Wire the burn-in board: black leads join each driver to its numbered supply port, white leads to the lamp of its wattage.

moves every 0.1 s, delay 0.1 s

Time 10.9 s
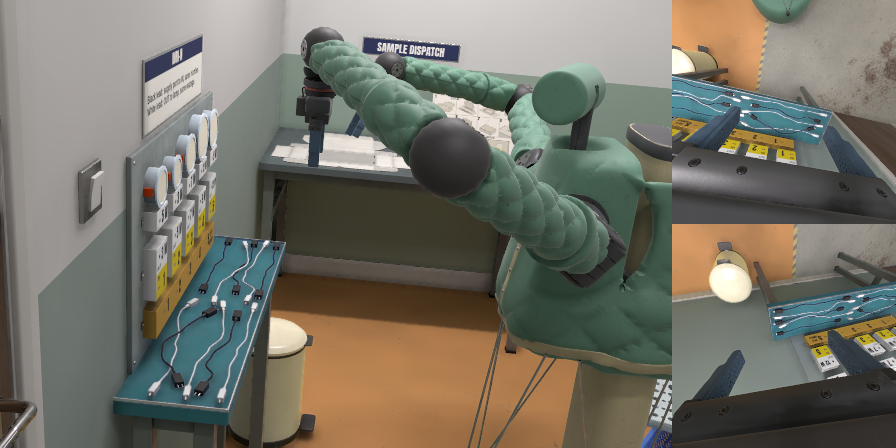C518 R520622806458588477516482403110e655599870 L497597644500600500495500400110e548563530

R491533499508486501500e473539506
R489533496509485501500e471540506
R489531493509485501500e470536505
R488531490509484501500
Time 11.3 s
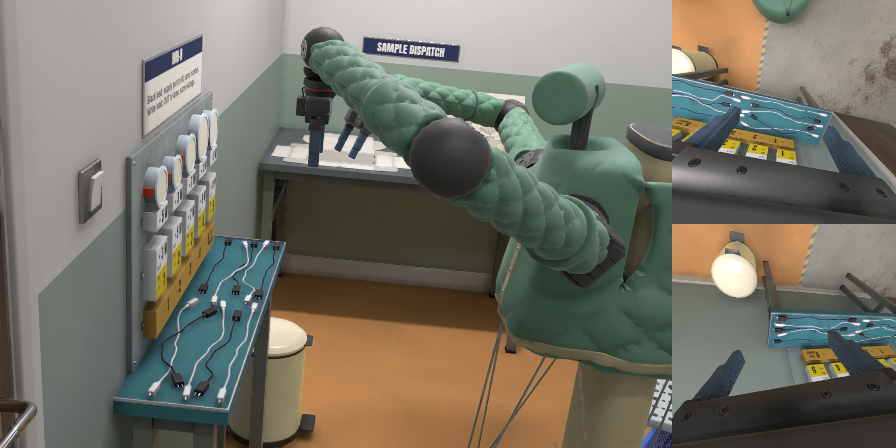C518 R515636806461590479535493406110e647612872 L497597644500600500495500400110e548563530

R487530487509483501500
R486529484510483501500e464530500 Le496501503
R486527482510483501500e463526499
R485525479511481501500e459522497
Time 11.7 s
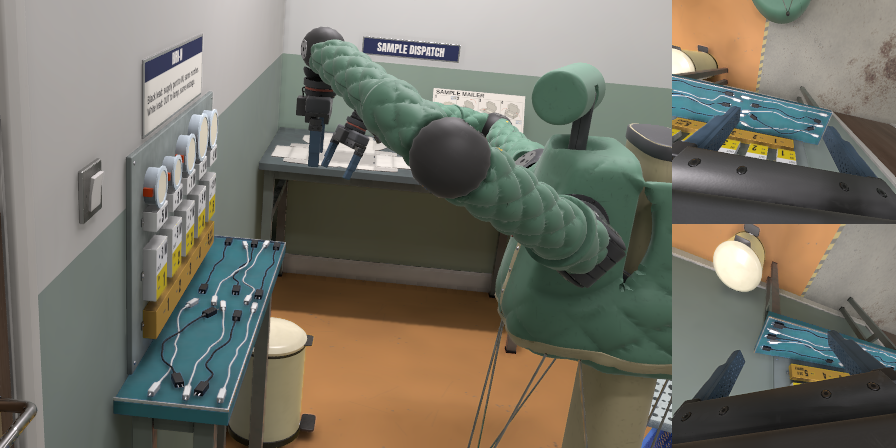C518 R510649802465592482555504416110e637623873 L497597644500600500495500400110e548563530

R484525477512480501500e457521495
R485520478511482501500e460517494
R486519477511482501500e462513494
R486517477512482501500e460509492
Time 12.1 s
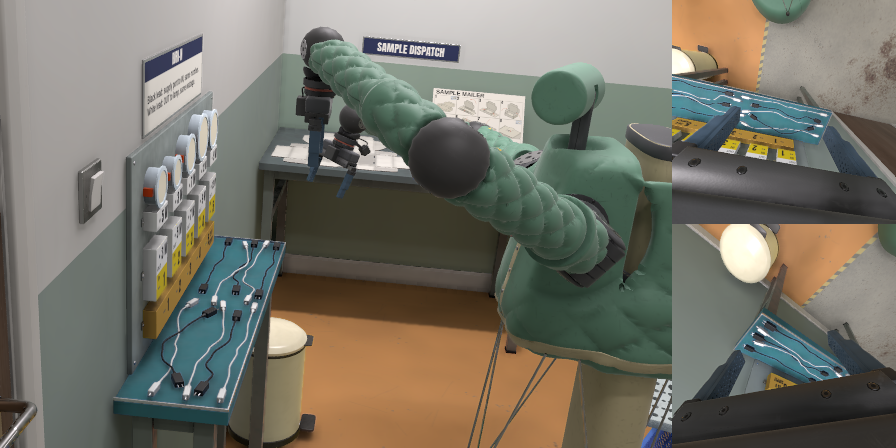C518 R503660794468594488575517436110e622630871 L497597644500600500495500400110e548563530

R486515476513481502500e460506491
R487513476513481502500e461504490
R487511477513482501500e462502490
R487509477513482501500e462498489
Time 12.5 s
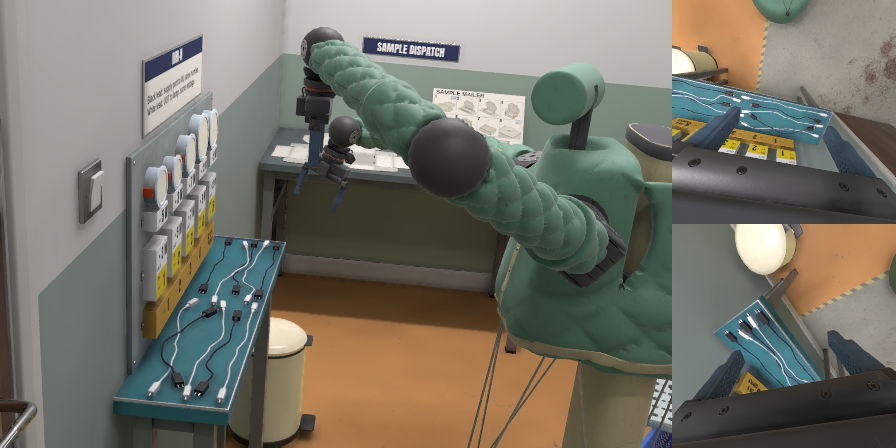C518 R497667784469595496588527462110e608632869 L497598644500600500495500400110e548563530

R488508478514483501500e462494488
R489507479514483501500e463493487
R489504481514483501500e466494487
R490503482514484501500e467491487
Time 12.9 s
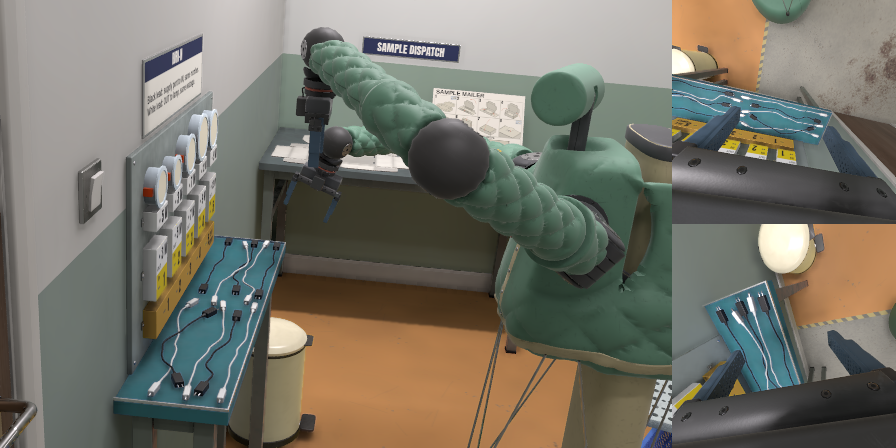C518 R491671776468595507594532491110e594630864 L497598644500600500495500400110e548563530

R491502483514485501500e469489487
R491502484514485500500e469489486
R491498486514486500500e472485486 Le496497502
R492500488514486501500e474486486
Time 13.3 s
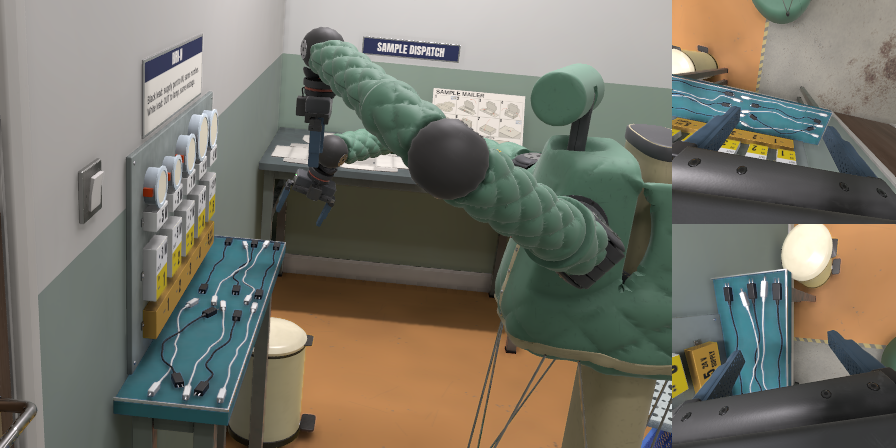C518 R487673769465592517593532519110e582625860 L497597644500600500495500400110e548562530

R492498488514487501500e475485486 Le497502503
R493496490513488500500e476483485
R494496491513489500500e477483485
R494495493513490500500e479485486
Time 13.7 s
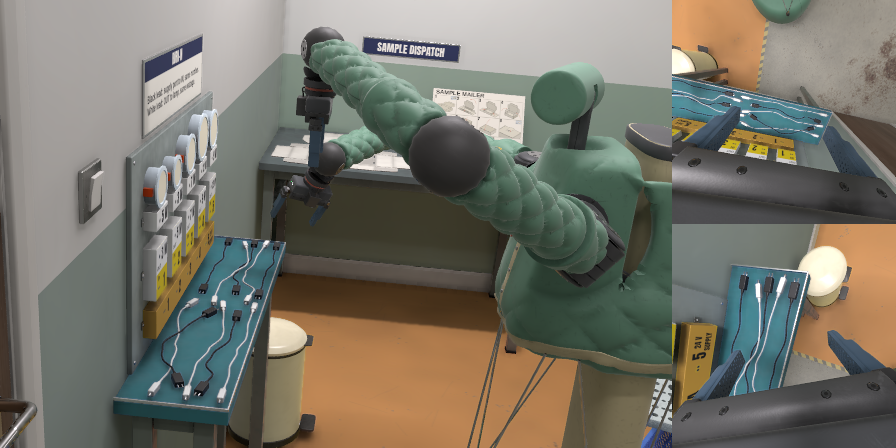C518 R483673764460587528587526542110e573618855 L497597644500600500495500400110e549562530

R494495493512490500500e481484487
R495496494511491500500e484486489
R495494496511492501500e484486487
R495494496511492501500e485487488
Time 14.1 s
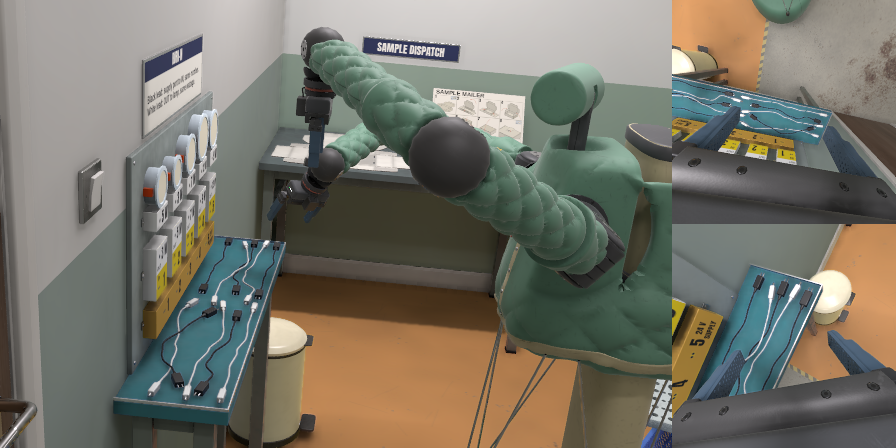C518 R480672762456582537580517557110e567612851 L497598644500600500495500400110e549562530

R496495497510493500500e486488488
R497494497509494500500e488489490
R497495498507495500500e490490491
R497495499506496500500e491490491
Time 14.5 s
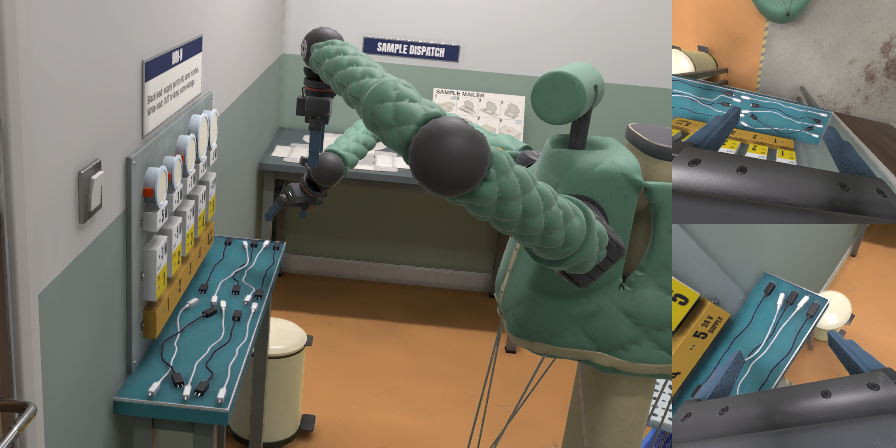C518 R478670761452576543574509567110e562606847 L497597644500600500495500400110e549562530

R498495499506497500500
R499495499506497500500
R499496499504497500500
R499497500503498500500e494496494
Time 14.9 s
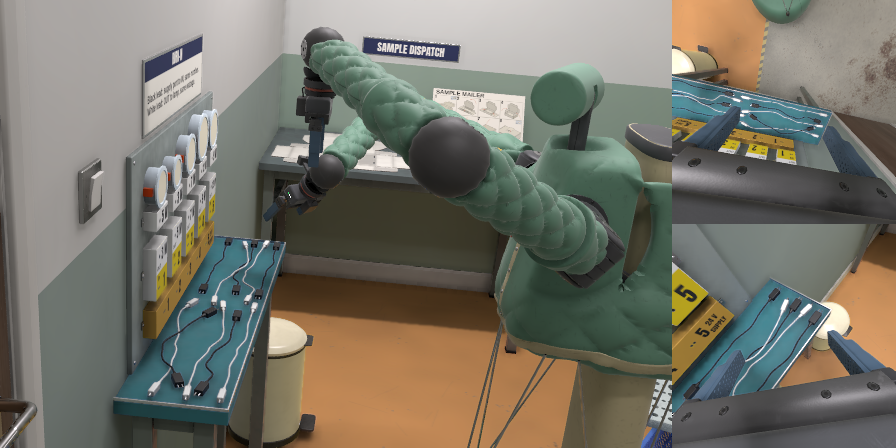C518 R477669761450572547570502571110e560602845 L497597644500600500495500400110e549562530

R500498500502499500500
R501498499
hold
hold
